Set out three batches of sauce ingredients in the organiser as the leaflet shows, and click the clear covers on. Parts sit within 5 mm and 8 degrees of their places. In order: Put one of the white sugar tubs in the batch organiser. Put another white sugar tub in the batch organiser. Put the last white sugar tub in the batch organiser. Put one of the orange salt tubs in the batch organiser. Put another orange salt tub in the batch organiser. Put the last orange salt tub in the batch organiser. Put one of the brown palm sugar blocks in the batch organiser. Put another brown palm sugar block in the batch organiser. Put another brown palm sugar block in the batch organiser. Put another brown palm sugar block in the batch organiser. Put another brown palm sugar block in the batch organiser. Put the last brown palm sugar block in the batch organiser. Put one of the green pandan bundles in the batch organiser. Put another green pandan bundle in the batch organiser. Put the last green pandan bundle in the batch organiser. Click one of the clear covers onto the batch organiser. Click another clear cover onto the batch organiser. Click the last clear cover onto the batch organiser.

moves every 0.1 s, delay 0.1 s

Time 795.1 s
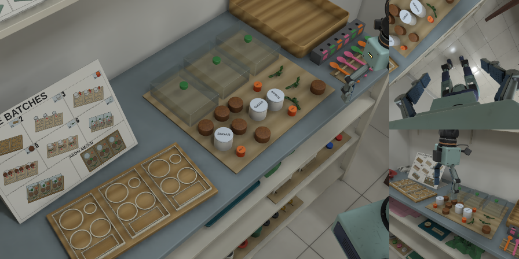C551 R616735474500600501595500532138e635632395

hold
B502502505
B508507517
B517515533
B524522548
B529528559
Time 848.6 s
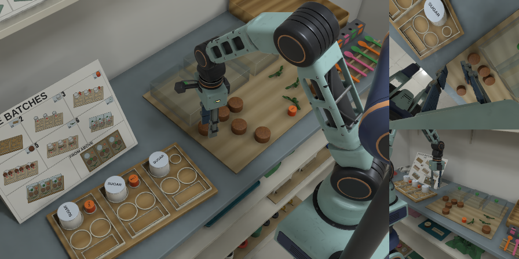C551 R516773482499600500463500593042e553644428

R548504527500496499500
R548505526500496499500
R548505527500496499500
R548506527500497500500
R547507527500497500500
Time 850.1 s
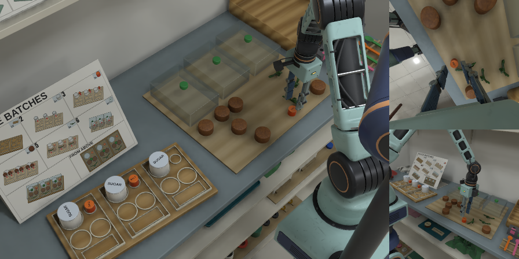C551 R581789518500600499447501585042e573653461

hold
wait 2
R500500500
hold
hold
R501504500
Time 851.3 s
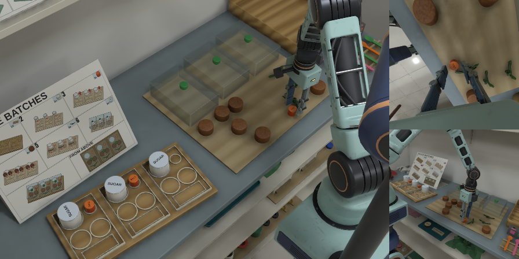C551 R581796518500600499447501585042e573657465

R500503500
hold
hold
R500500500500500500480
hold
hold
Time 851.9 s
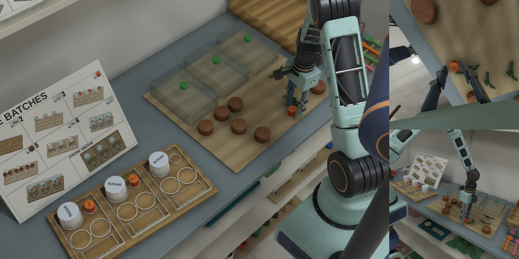C551 R581797518500600500447500585030e573657466

hold
hold
hold
R500496500
R498491499
R492487496
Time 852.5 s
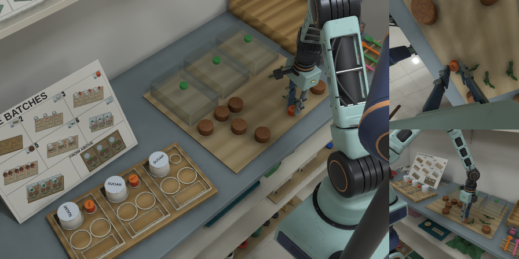C551 R581795518500600500447500585027e573656464

R484484492
R473484487e485488480
R463485482500499500500e481488476
R457487478
R456488477
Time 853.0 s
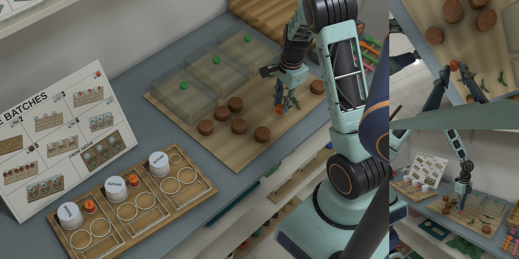C551 R565787510500600500446500584027e566650453

R454489477
R452491476
R453492476
R454493476
R453494476e482498481
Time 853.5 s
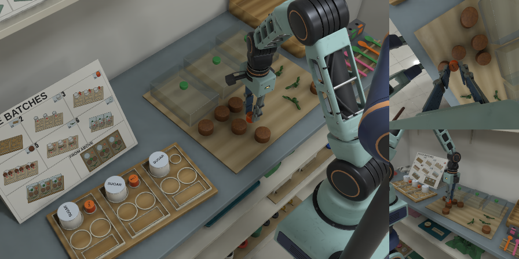C551 R539782497500600500446500584027e557647441

R452495476
R452496477
R453498476500500500500
R453499476
R453500476
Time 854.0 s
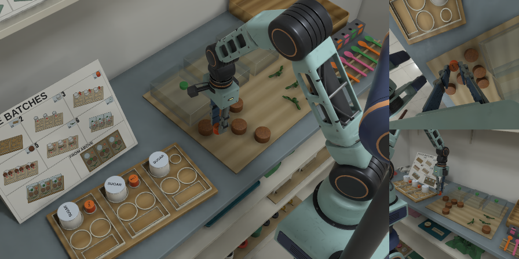C551 R513780483501600500446500584027e547648432

R453502476
R454504477
R459507480e479512489
R465510483
R476514488
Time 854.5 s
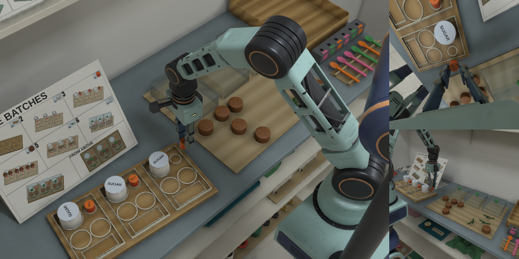C551 R490783472501600500446500584027e536654426

R485515492
R493513497
R498509499
R501505500
hold
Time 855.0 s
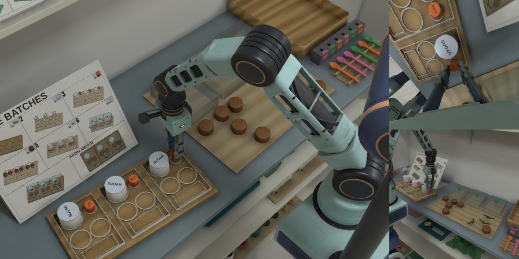C551 R486789470500600500446500584027e532658427

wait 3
R500501500
R500504500
R500507500
R500509500
R500509500
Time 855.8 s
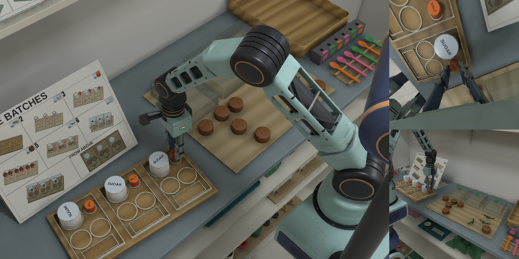C551 R486791470500600500446500584027e531659428

R501508500
R500505501
R500503500500500500511
hold
hold
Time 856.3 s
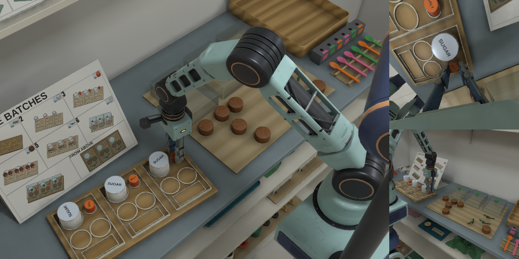C551 R486794470500600500446500584037e530660429

R500500500
hold
hold
R500495500
R500490500
R501484502500502501500
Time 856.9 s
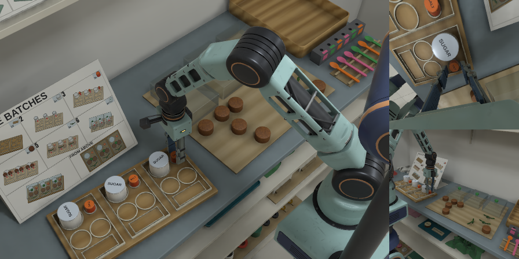C551 R486792470500600500446500584038e531659428

R503482505500505501525
R507485509500511500500
R511491513500516500500
R512495515500518501500
R513496516499519501500
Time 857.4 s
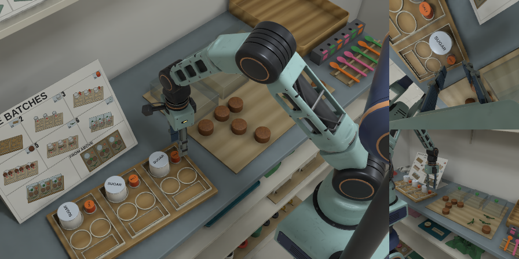C551 R489785474499600500463499593062e535655428

R513497516499519501500e502499502
R514497517500519501500
R513498516500519501500
R513499517500519501500
R514500516500519501500
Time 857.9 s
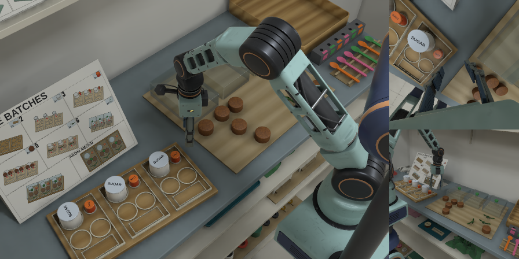C551 R498784484496600500503500600063e536655430

R513499516501519501500
R513499516501519501500
R513500516501519502500
R514501517501519501500
R513501516501518501500
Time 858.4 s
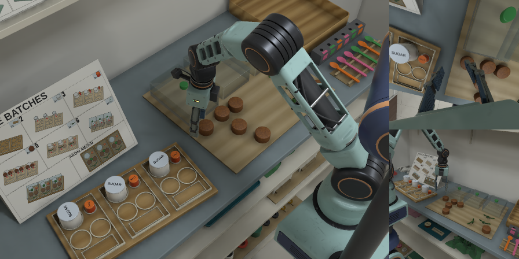C551 R505784493494600503539500592063e537655433

R511503514501517501500
R510504513500515501500
R509506511500512500500
R506508508501508500500e494506502
R503509503501504500500e494505501
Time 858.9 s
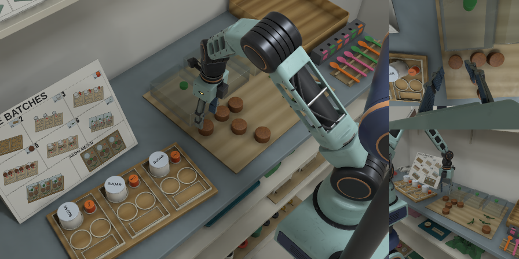C551 R510786499494600505560500580063e536657435

R501508500e497504502
R500505500e499502502
Re499501500
hold
hold
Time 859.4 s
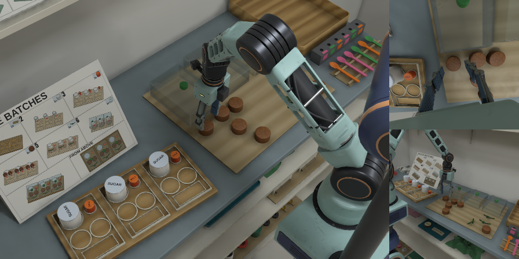C551 R510789499494600506561499579063e535658436

hold
R499504500
R499509499500500501500
R499514500
R500515500
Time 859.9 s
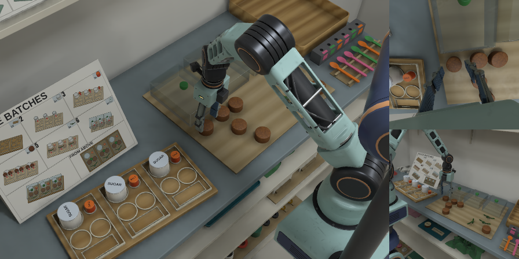C551 R510792499493600506561500579063e534660437

R500512500
R500508500
hold
hold
R500499500500500500480
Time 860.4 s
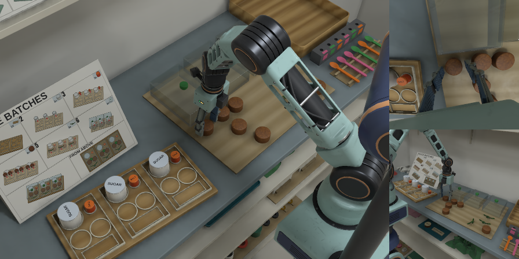C551 R510796499493600506561500579063e533662439

hold
R500500500
hold
hold
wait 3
R500496500
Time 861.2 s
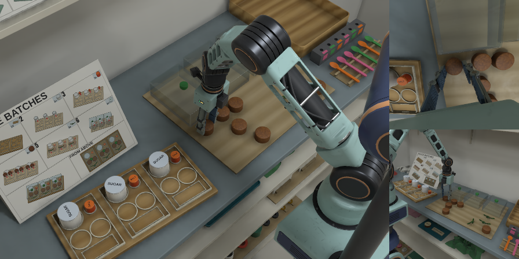C551 R510796499493600506561500579047e533662439

R500491499
R498483498
R495478494
R486477485
R476479474
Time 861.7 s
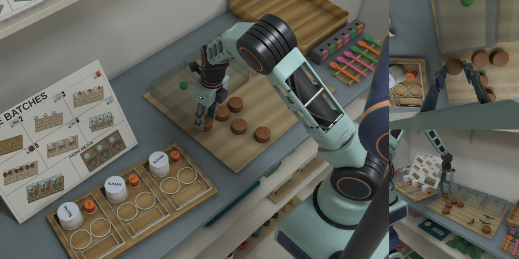C551 R506786495493600506561500579047e535657433

R469481466e495492467
R467483463
R466485462
R466487462
R465488462
